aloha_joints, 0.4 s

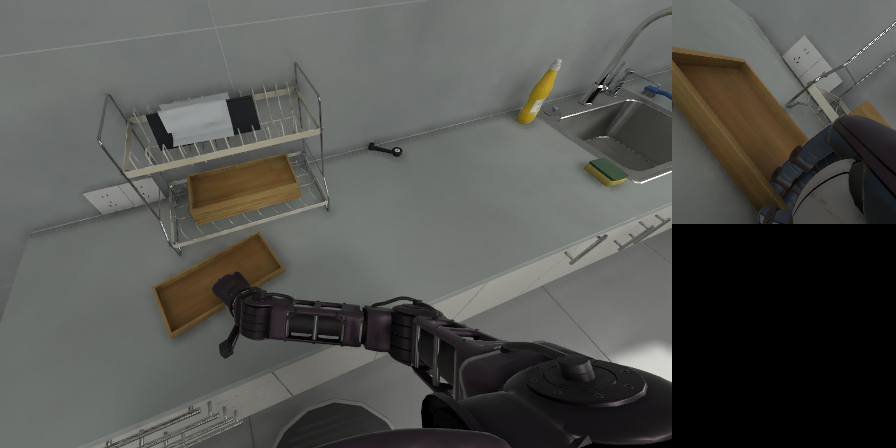R joints 28 9 -71 92 -11 -54 47, 447 138 815, 29 11 -95, 78 54 30, 2, tips 13 29 103, 19 45 105, 3 43 104, -10 41 102, -23 43 92. Torso joints 724. Base. Head -16 52. Camera 122 -22 1438, 59 -17 -79, -27 -96 0
[0.493, 0.161, -1.239, 1.611, -0.187, -0.936, 0.823, 0.03, 0.013, 0.029, 0.103, 0.019, 0.045, 0.105, 0.003, 0.043, 0.104, -0.010, 0.041, 0.102, -0.023, 0.043, 0.092, 0.724, 0.000, 0.000, 0.000, -0.276, 0.909]

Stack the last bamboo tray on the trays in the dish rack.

[0.487, 0.164, -1.240, 1.628, -0.191, -0.949, 0.822, 0.00, 0.015, 0.054, 0.092, 0.017, 0.027, 0.096, 0.004, 0.036, 0.101, -0.010, 0.039, 0.102, -0.023, 0.041, 0.092, 0.724, 0.000, 0.000, 0.000, -0.276, 0.909]
